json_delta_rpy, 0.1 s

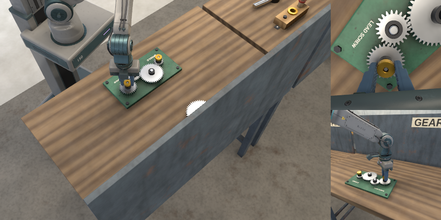R 471 -102 64, 0 1 -100, 87 50 1, 29. Camera 1015 -685 1132, -27 44 -85, 85 53 0

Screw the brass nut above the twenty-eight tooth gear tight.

{"arm": {"position": {"x": 0.0, "y": 0.1, "z": 0.0}, "rotation": {"roll": -0.3, "pitch": -0.1, "yaw": -12.6}, "grip": 0.00}}
